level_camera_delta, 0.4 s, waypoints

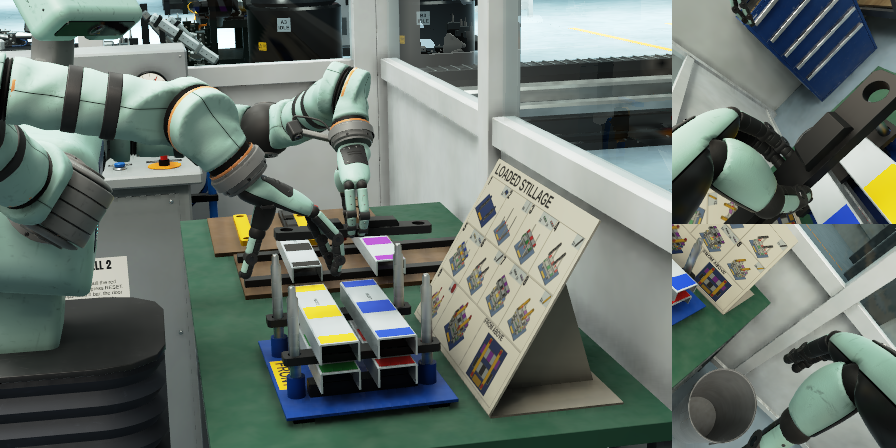R -64 369 1201, -1 100 0, 99 1 17, 81, tips 13 -10 103, 18 89 104, 3 90 105. L 10 410 1523, -1 100 1, -20 -1 98, 25, tips 12 -20 104, 18 -57 105, 4 -58 105. Base. Camera 648, -1 26 97, 100 3 0

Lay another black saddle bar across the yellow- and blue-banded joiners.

R500500500500500499500 L506532444499500499486t502483495i499510497m499507498 B500500500
